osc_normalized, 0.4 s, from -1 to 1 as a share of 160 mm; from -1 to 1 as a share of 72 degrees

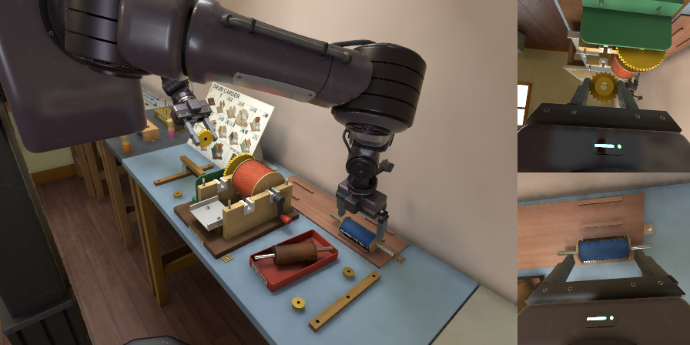R 587 -279 931, 26 0 -97, -1 -100 0, 110. L 371 137 1074, 0 -82 -57, 100 0 0, 47. Base. Camera -41 -610 1444, 55 67 -49, 78 -62 4

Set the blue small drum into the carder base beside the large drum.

[0.020, 0.005, -0.076, 0.000, 0.000, 0.000, -1.00, 0.000, 0.000, 0.000, 0.000, 0.000, 0.000, 0.45, 0.000, 0.000, 0.000]
